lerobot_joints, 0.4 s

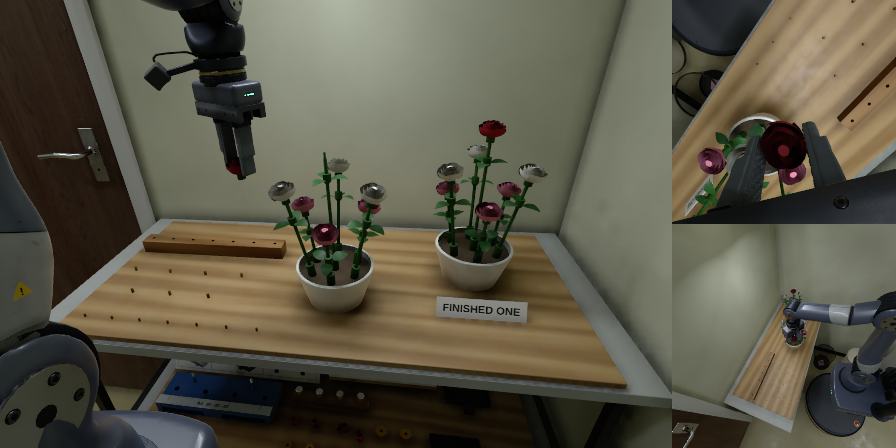R joints 15 16 87 -1 78 29, 439 -102 291, -1 -2 -100, 69 72 -2, 34. Torso joints 523. Base. Camera -108 -255 477, 88 1 -48, -1 -100 -4
{"j1.pos": 14.6, "j2.pos": 16.0, "j3.pos": 86.5, "j4.pos": -1.1, "j5.pos": 77.7, "j6.pos": 29.4, "grip.pos": 31, "t1.pos": 522.9, "forward.pos": 0.0, "left.pos": 0.0, "turn_left.pos": 0.0}

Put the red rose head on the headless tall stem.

{"j1.pos": 24.2, "j2.pos": 20.2, "j3.pos": 71.9, "j4.pos": -1.8, "j5.pos": 87.8, "j6.pos": 9.4, "grip.pos": 30, "t1.pos": 522.9, "forward.pos": -0.1, "left.pos": 0.0, "turn_left.pos": 0.0}
